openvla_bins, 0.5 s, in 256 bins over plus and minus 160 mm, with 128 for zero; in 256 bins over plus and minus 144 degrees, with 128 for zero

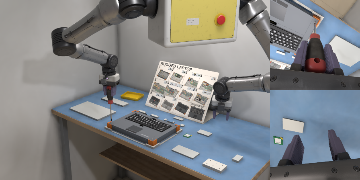R 435 130 1695, 7 87 49, 94 10 -31, 52. L -132 14 1766, 1 94 34, -92 -12 37, 31. Base. Camera 829, -1 -94 -34

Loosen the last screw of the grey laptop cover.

128 128 128 128 128 128 141 128 135 131 128 118 125 0 128 128 128
